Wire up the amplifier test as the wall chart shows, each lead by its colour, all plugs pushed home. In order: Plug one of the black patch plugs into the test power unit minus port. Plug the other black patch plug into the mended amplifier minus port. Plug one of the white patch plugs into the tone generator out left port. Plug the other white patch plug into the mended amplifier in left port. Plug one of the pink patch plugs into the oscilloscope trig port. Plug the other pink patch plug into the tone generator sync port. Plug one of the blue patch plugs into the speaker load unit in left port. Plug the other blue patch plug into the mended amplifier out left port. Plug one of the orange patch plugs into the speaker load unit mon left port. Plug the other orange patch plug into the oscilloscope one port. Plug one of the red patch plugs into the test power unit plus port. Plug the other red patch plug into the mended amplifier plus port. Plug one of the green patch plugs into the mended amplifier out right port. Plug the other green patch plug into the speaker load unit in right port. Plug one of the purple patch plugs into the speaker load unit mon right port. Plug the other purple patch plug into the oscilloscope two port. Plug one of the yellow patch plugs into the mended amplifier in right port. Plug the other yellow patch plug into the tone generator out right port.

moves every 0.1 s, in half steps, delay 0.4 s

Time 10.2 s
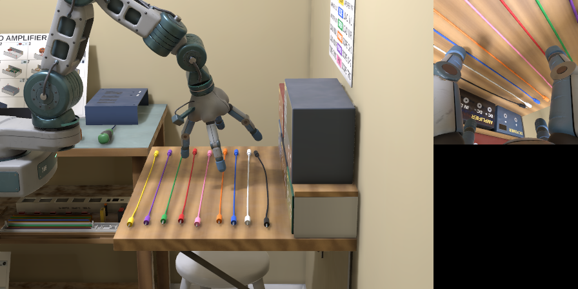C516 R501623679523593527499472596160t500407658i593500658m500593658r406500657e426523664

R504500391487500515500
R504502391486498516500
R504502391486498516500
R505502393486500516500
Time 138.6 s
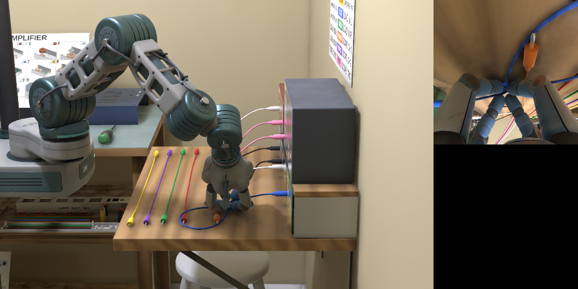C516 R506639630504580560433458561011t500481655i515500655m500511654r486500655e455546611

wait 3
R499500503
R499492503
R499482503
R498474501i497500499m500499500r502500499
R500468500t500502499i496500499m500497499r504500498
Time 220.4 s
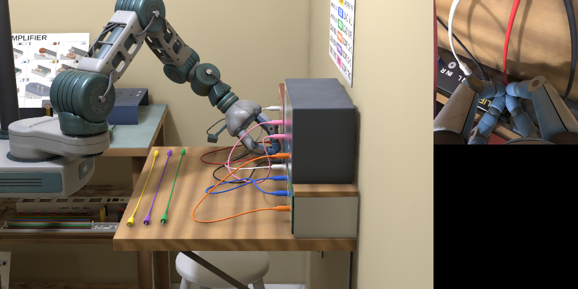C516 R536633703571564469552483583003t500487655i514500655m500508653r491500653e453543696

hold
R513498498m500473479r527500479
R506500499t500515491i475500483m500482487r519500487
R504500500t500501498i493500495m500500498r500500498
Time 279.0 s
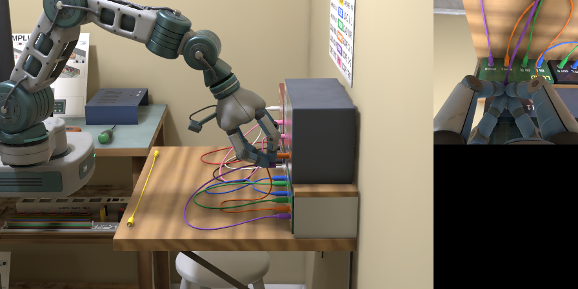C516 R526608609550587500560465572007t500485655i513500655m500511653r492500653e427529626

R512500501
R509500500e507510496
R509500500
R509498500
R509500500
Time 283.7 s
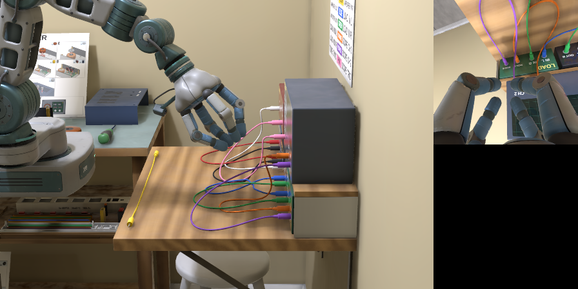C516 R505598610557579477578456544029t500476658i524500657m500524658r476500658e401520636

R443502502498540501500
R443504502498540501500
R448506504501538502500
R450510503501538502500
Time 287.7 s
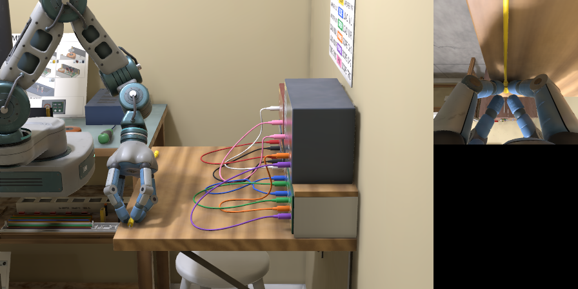C516 R453640609498580440569457441010t500484656i517500655m500513654r486500654e417529649

hold
hold
hold
hold
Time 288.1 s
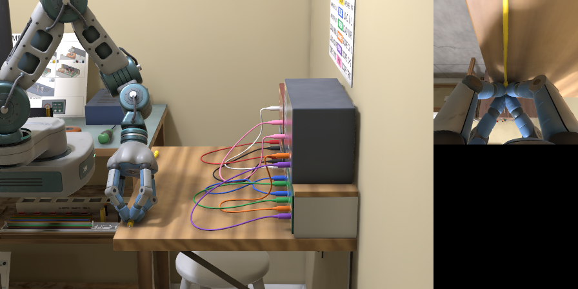C516 R453640609498580440569457441002t500487654i514500654m500508652r491500652e417529649

hold
R499494498
R499484498
R499476498t500517490i472500481m500477484r523500484
R500470500t500512494i480500488m500484490r516500490
R500466500t500507497i488500494m500492496r509500496
R500464500t500506497i489500494m500493496r508500496
R500474500
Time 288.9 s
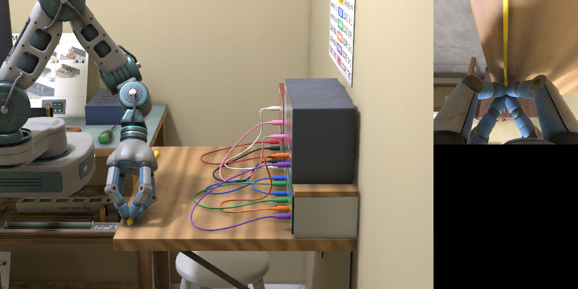C516 R453638609498580440569457441002t500487654i514500654m500508652r491500652e416529649

R502484499
hold
R500498500
hold
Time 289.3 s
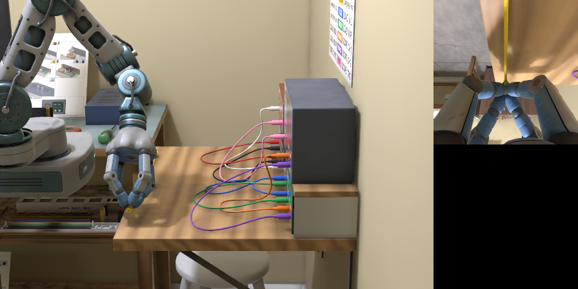C516 R453631609498580440569457441004t500486655i514500654m500509653r490500653e411526648

hold
hold
hold
hold
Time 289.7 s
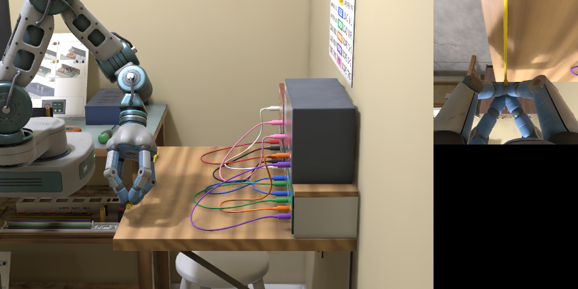C516 R453629609498580440569457441004t500486655i514500654m500509653r490500653e410525647

hold
hold
hold
R505474506500498500500
R513450513500494500500
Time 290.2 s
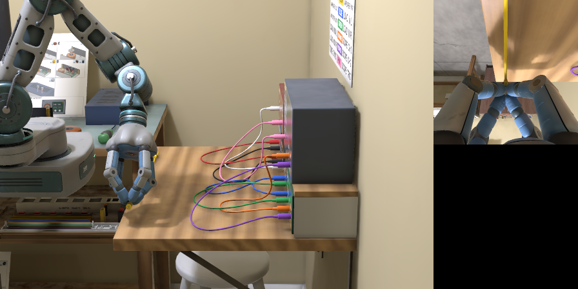C516 R453629609498580440569457441004t500486654i514500654m500509653r490500653e410525647

R529452526501482497500t500508496i486500493m500490494r511500494
R542468539503470496500t500511494i483500490m500486491r514500491
R551480548504462496500t500510495i484500491m500488492r513500492
R555484551504462496500t500507496i488500493m500492495r509500495
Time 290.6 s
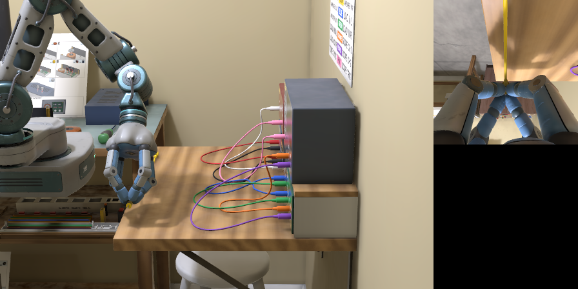C516 R453628609498580440569457442004t500486654i514500654m500509653r490500653e409524647

R555488551504462496500
R555492553504460496500
R555494551505460497500
R555496551505462497500
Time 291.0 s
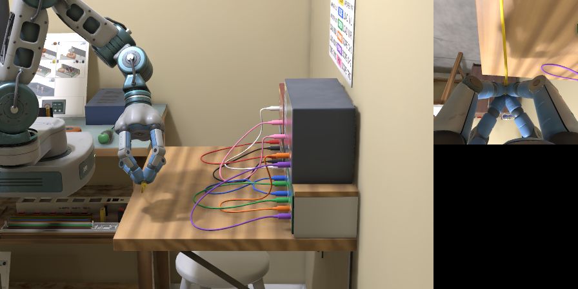C516 R461620617512581443578457455004t500486655i514500654m500509653r490500653e404521646

R557498552507462496500t500507497
R556498550507462496500t500508496i486500492m500490494r511500494
R556498550506462499500t500511494i483500489m500486491r514500491
R556500550506460499500t500513492i479500486m500483488r518500488
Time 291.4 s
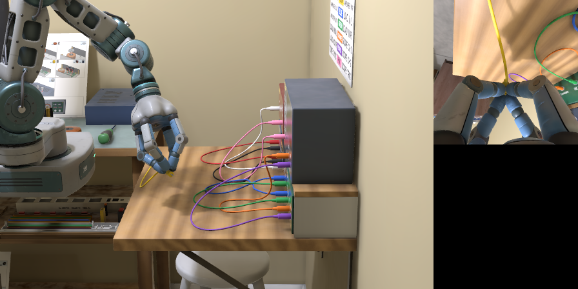C516 R474618628529582451587456477004t500486655i514500654m500509653r490500653e404521646

R557500552507460496500t500516491i476500484m500479486r521500486
R554500549507462496500t500513493i479500487m500483489r517500489
R554502549508462498500t500516491i476500484m500480486r520500486
R555508548506460499500t500518489i472500481m500477483r524500483
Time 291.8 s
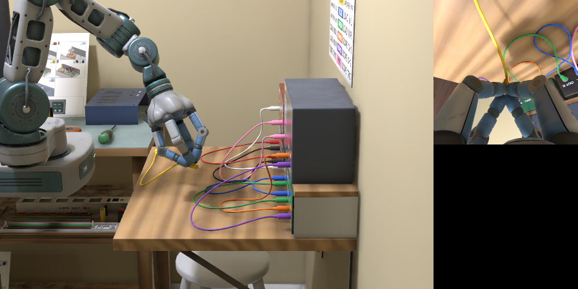C516 R486618639542584465589455500004t500486655i514500654m500509653r490500653e406520646

R558514549506460499500t500520486i469500477m500474479r527500479
R557520552506462499500t500520487m500474480
R557524552507462501500r526500480
R556528550507462501500
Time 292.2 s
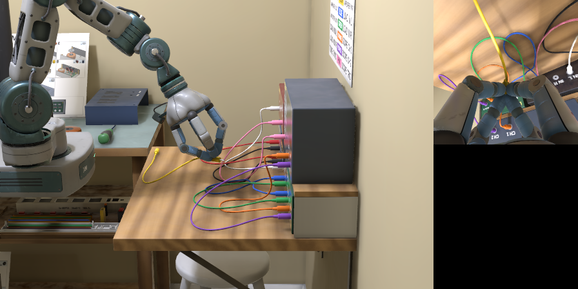C516 R498618650550584482586454523003t500486655i514500654m500509652r491500653e410521645

R555530544507464501500
R552532537505468502500
R546532522504480500500
R542530508
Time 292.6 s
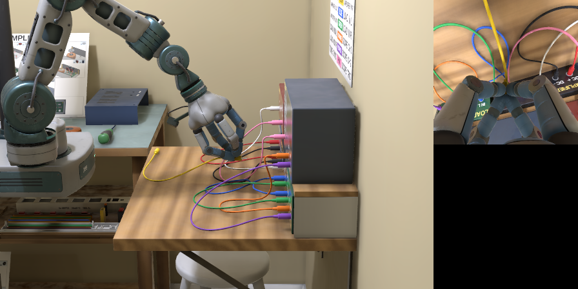C516 R511622661553585500576452544003t500487655i514500654m500508652r491500652e420523646

R534528501
R527526500500500500500t500519489i471500480m500477483r524500483
R513518500t500514492i478500486m500484489r517500489
R506506499t500508496i486500493m500491495r510500495
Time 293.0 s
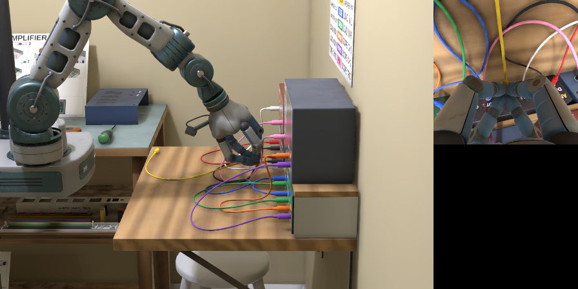C516 R522628669550585515565451558002t500487655i514500654m500508652r491500652e433529647

Ri487500494m500492496r509500496
Ri487500493r509500495
Rt500508496
hold
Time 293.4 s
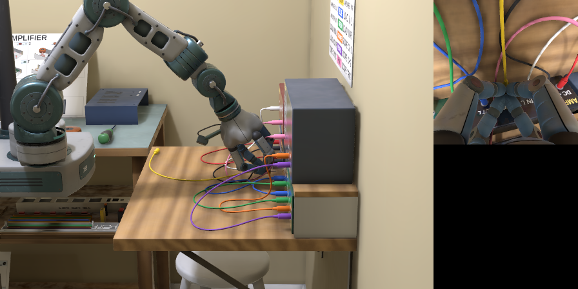C516 R528633670550585515565451558003t500487655i514500654m500508652r491500652e440532647

hold
R509500500500498500500
R515500499499494498500
R516500501
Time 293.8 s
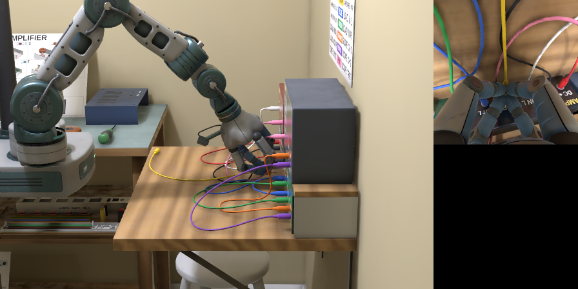C516 R528633669551585515565451558004t500486655i514500655m500509653r490500654e440532647

R513500500
R509500500
R509500500
R509500500
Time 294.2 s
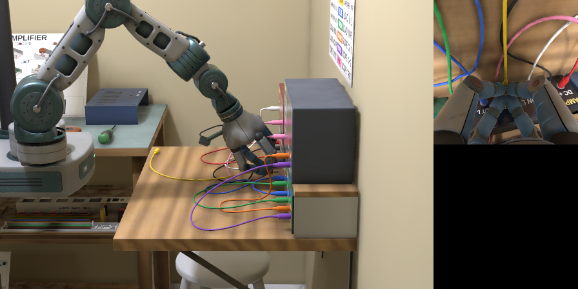C516 R529633669551585516564451559004t500486655i514500655m500509653r490500654e441533647

R509500500
R509500500
R508498498
R506498499t500510495i485500491m500488493r512500493
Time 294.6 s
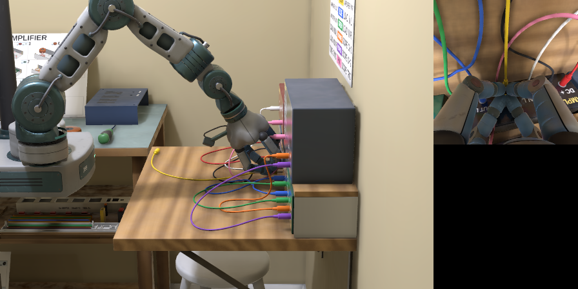C516 R532633669551585516563451560004t500486655i514500655m500509653r490500654e443533647

Rt500512493i481500488m500485490r516500490
Rt500515492i478500486m500481488r519500488
Rt500517490i474500483m500478485r523500485
Rt500520488i471500479m500475482r525500481
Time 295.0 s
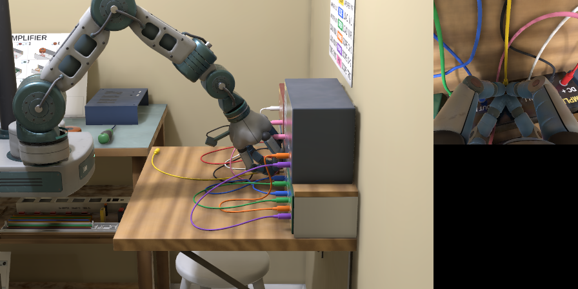C516 R533633669551585516563451560004t500486655i514500655m500509653r490500653e444534647

R507498501t500522486i468500476m500472478r528500478
R512496501500500496500
R514496502500502487500e492504502
R512498501501506475500e484508504
R512496501500508464500
